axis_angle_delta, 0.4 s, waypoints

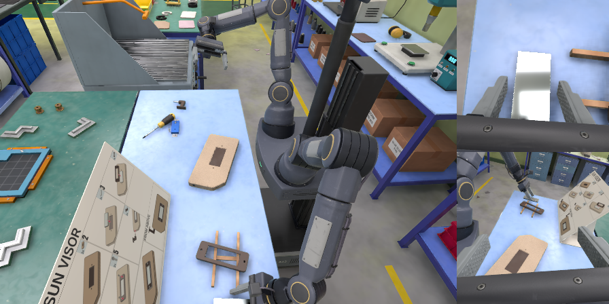R 383 -154 343, -5 96 -27, 95 13 28, 110. L 353 611 21, 67 -7 -73, -10 -99 0, 62. Camera 415 802 787, -9 -71 -70, -100 9 4

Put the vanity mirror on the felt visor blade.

right position: 0.0 -0.1 0.0
left position: 0.0 0.0 0.0; gripper: 4.1
